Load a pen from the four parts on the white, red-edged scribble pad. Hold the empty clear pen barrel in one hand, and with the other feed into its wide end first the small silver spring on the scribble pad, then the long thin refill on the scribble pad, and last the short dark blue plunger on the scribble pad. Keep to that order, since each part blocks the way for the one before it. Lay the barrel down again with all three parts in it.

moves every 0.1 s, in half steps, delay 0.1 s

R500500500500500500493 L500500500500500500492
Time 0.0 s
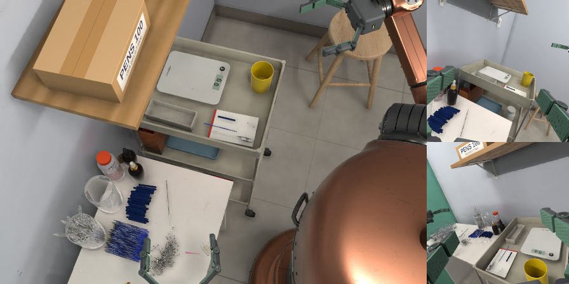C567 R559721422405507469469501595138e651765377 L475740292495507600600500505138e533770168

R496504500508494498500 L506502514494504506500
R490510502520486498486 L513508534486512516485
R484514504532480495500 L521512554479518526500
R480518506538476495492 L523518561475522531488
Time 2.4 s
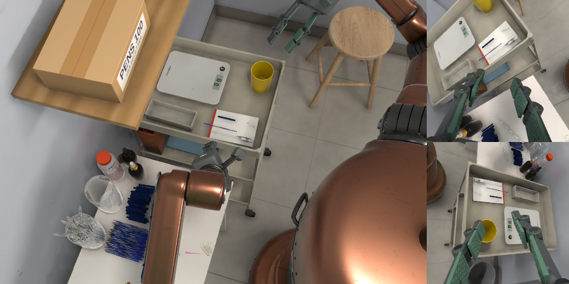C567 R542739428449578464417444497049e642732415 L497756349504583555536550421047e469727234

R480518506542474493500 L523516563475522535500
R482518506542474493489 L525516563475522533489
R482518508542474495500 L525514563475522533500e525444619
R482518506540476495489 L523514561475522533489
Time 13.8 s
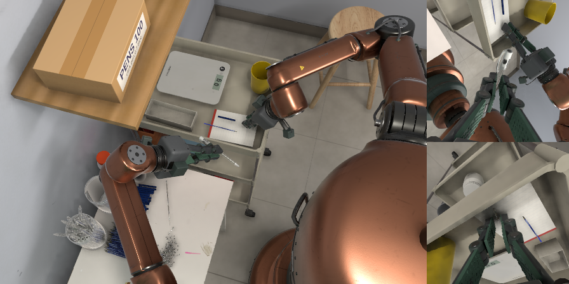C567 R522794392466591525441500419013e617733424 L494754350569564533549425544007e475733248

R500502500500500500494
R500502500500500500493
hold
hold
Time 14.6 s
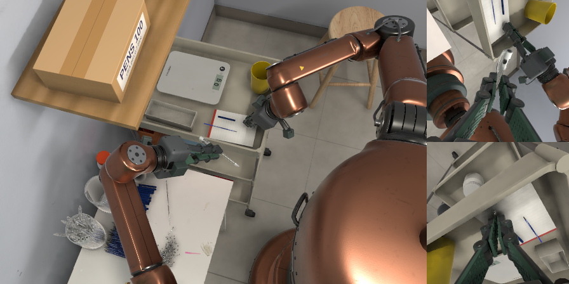C567 R522794392467591525441500419003e617733424 L494754350569564533549425544007e475733248

R500486498
R500468498
R498436498
R496412496498500502500e484464516
R478404490490500510500
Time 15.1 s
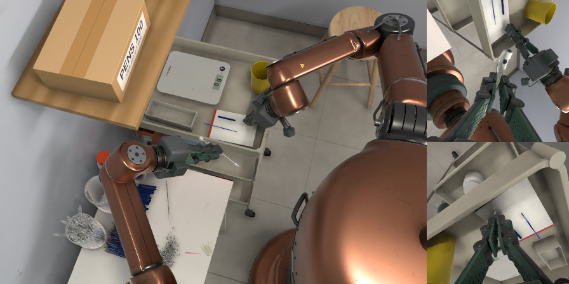C567 R522788392466591525441500419002e615729426 L494754350569564533549425544007e475733248

R458410483482498518500
R439426475475496527500
R429440472471496531500e512522490
R425448470467496533500e516536484
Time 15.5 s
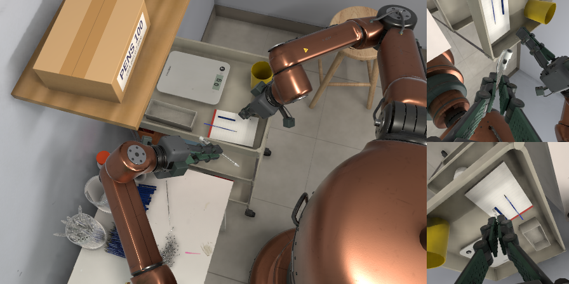C567 R515774390457589515442486419002e615728426 L494754350569564533549425544007e475733248

R425452470467496533500e512548480
R425452470467496535500
R425452470469496535500
R425452470469496535500
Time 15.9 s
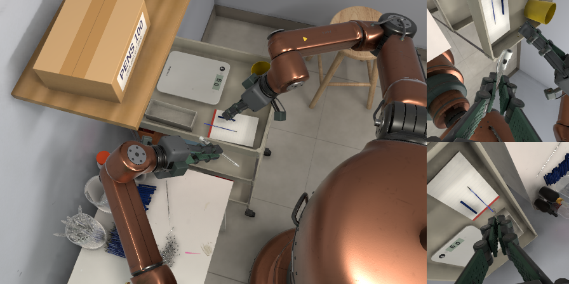C567 R504767385444583500448464422002e616733424 L494754350569564533549425544007e475733248

R425452470469494535500
R425450470467496535500
R425450470467496535500
R425450470469496535500e475570461
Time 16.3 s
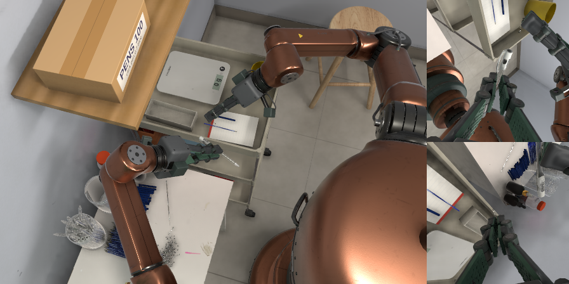C567 R490758380428567483460439431002e614745419 L494754350569564533549425544007e475733248

R431454468469496533500e473570457
R449464463473496529500e481564456
R473476459478498522500e497554460
R499492460486498514500
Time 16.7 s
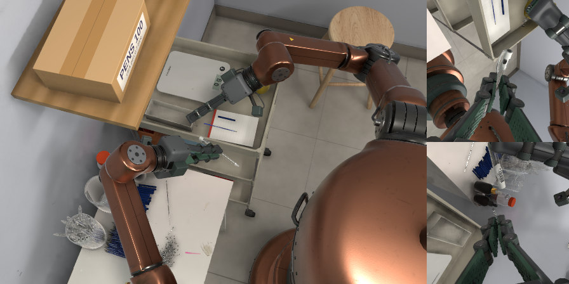C567 R479751375418550471474423442002e610755412 L494754350569564533549425544007e475733248

R513500466
R514504478
hold
hold
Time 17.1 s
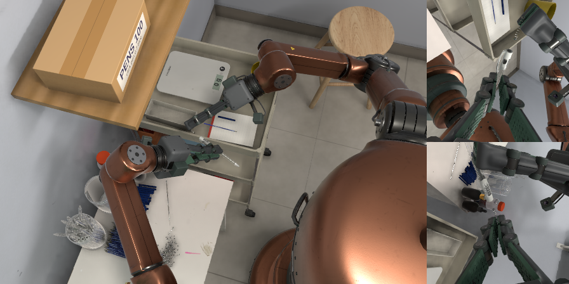C567 R480751369416544469478419445002e612758409 L494754350569564533549425544007e475733248

hold
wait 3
R502500502
hold
hold
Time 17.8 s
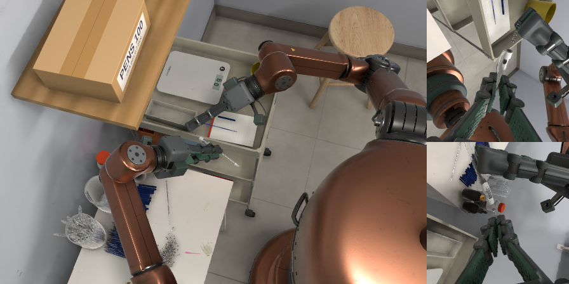C567 R481751369416544469478419445002e613758409 L494754350569564533549425544007e475733248

hold
hold
R506500496502500500500
R512502492
R516504490502500502500
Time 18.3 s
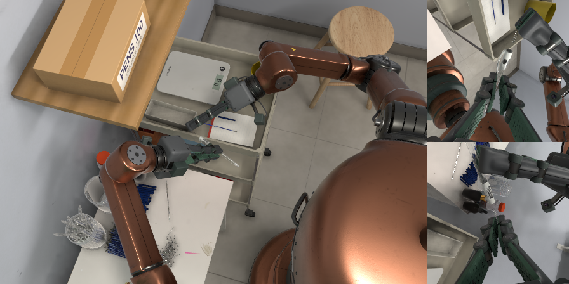C567 R481751369416545469478420445002e613758409 L494754350569564533549425544007e475733248

R516504490502498502500
R514504490
R512502490
R512502490
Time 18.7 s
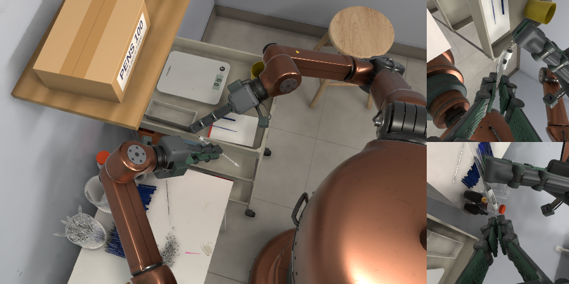C567 R483752368416544469479420444002e616758409 L494754350569564533549425544007e475733248

R514502490
R516502490
R516502490
hold
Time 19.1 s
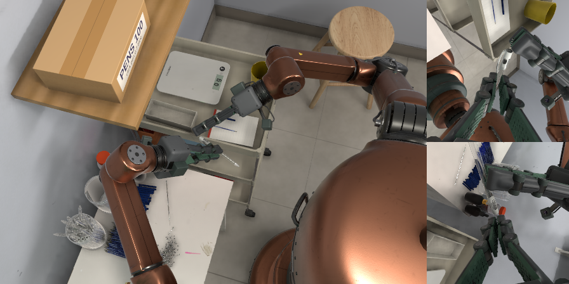C567 R486752366416544469479420444002e618758408 L494754350569564533549425544007e475733248

hold
R502500498
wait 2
R500500498500500500510
R500500500500500500507
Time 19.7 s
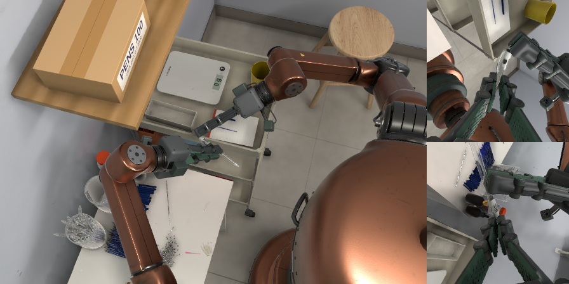C567 R487752366416544469479420444002e619758408 L494754350569564533549425544007e475733248

hold
hold
hold
hold
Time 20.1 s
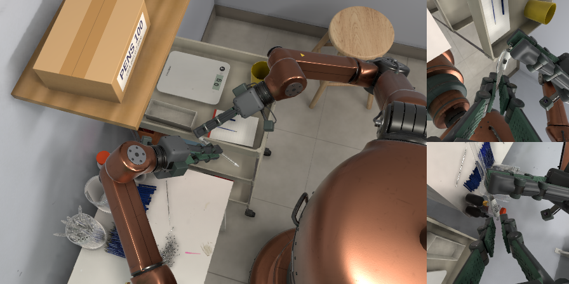C567 R487752366416544468479420444013e619758408 L494754350569564533549425544007e475733248

R496490514
R493484528502500498500
R489488546512498494500
R491502552522496486500
R495520548530492479500
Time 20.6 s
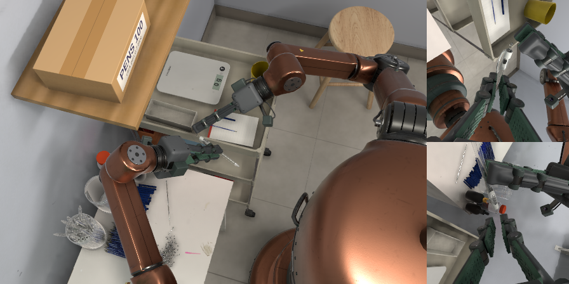C567 R485751370417547469478422441013e617753412 L494754350569564533549425544007e475733248

R499534542535492475500e463442549 L500498498502500502500
R503542536537490475500 L504498498508500512500
R503544536539490473500 L506496496517500524500
R505544536539490473500 L510494492525500533500
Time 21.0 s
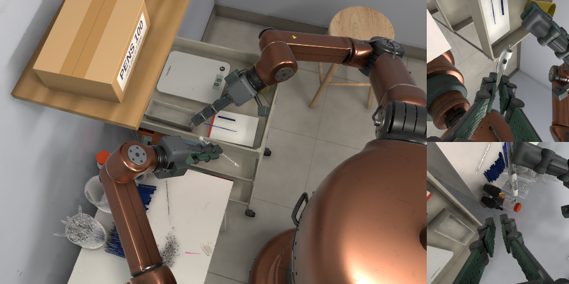C567 R485756378426562476472438427013e611744420 L494754350567566534551425543007e474733246

R505542536541490473500 L510492490527500537500
R505544536539490473500 L512492490529502537500
R505544536539492473500 L512492492527502537500
R505544536539492473500 L510492492527502537500
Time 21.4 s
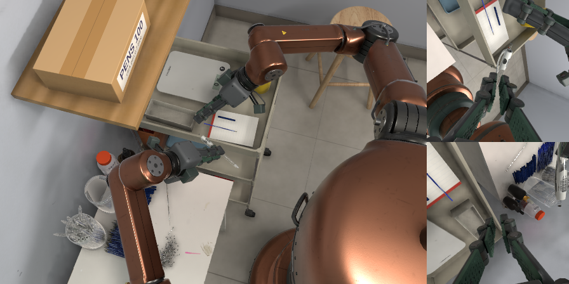C567 R486764383437577488469461413013e603735425 L496753349553572545566432532007e473734237

R505544536539490473500e440470515 L510492492527500537500
R505546536539490473500e438482507 L510492492527500537500
R505554534537490473500e442490503 L510492492527500537500
R505566526532494479500 L510492492527502535500
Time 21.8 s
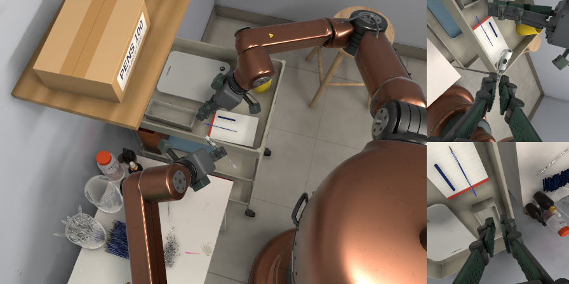C567 R487771389450587503470486406013e594731427 L497752348536574556580444522007e472736229

R502576518522496486500 L510492492525502531500
R502570508512498492500 L508494494516502522500
R500554504 L504496498508500512500
R502532502 L502498500
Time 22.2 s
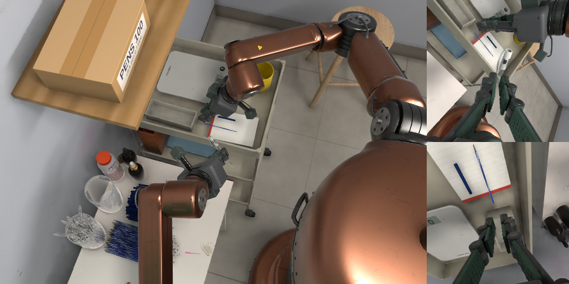C567 R487783392457590512472500404013e591733426 L499751346525571566588456515007e473737223

hold
hold
hold
R500514500
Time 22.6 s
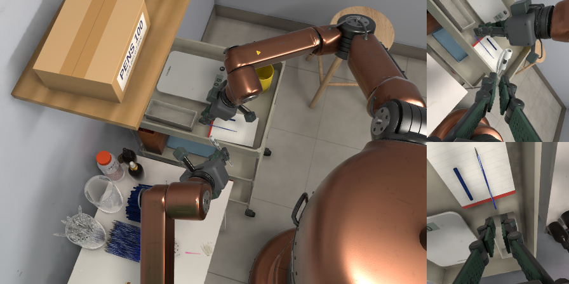C567 R487786393458590513472500404013e591734426 L499751347524571566589457515007e473737223

R500528502
R500538502e508522490
R500538502
R500534500
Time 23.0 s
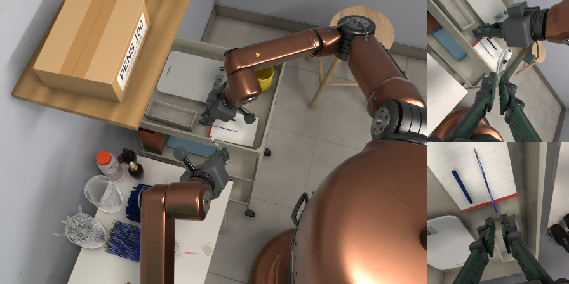C567 R487790393458590512472500404013e592737425 L499751347524571566589457515007e473737223

R500526500
hold
R502508500
hold
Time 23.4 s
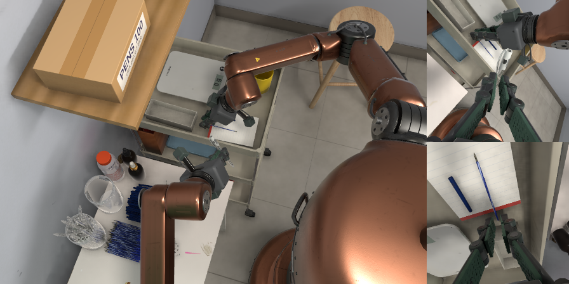C567 R487794393458590513472500404013e593738424 L499751347524571566589457515007e473737223

hold
hold
R500498498500500500487
hold
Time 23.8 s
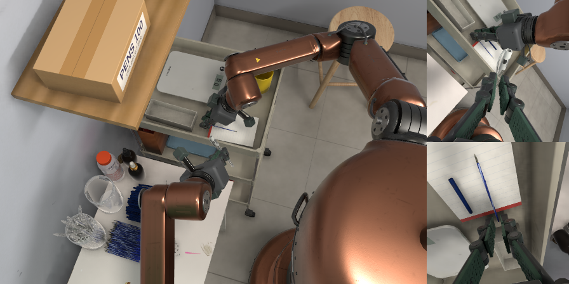C567 R487795393458590513472500404013e593738424 L499751347524571566589456515007e473737223

hold
hold
hold
R500500500
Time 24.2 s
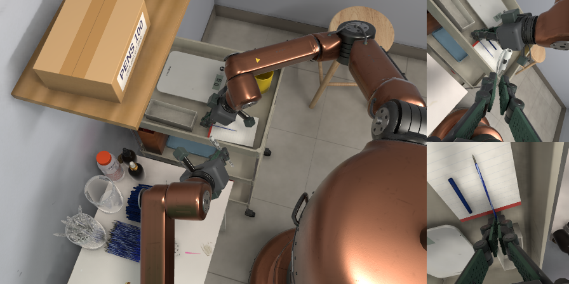C567 R487795393458590513472500404002e593738424 L499751347524571566589456515007e473737223

hold
hold
hold
hold
